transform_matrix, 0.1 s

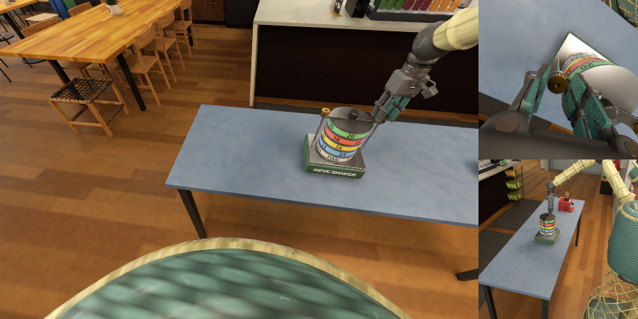R 781 -361 271, 0 0 -100, -30 96 0, 36. Base. Camera 125 16 701, 62 13 -77, 21 -98 0
matrix: -0.955 -0.296 0.003 0.781 -0.296 0.955 -0.001 -0.361 -0.002 -0.002 -1.000 0.271; gripper: 0.036
base: 0.000 0.000 0.000

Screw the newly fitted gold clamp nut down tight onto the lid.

matrix: -0.939 -0.345 0.002 0.780 -0.345 0.939 0.000 -0.362 -0.002 -0.001 -1.000 0.269
base: 0.000 0.000 -0.001
